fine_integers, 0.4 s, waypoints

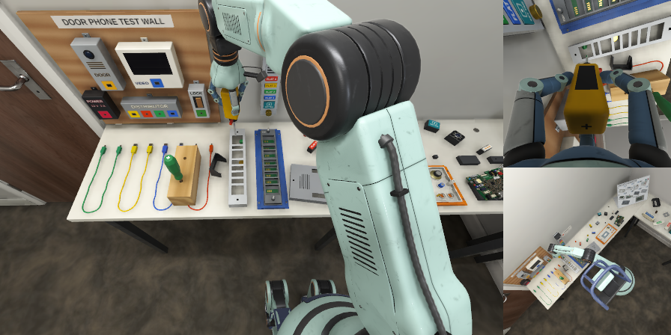R 555 264 209, 5 0 -100, -72 70 -3, 41, tips 0 -30 145, 26 14 145, -23 12 145. Base. Camera 43 209 682, 52 -1 -85, -1 -100 0
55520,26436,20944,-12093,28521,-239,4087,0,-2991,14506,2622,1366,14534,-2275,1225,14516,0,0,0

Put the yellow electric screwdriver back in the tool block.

53120,29518,25754,-9372,29562,-138,2577,100,-57,13006,-678,-1634,11834,-555,-6,13618,1,-3,0
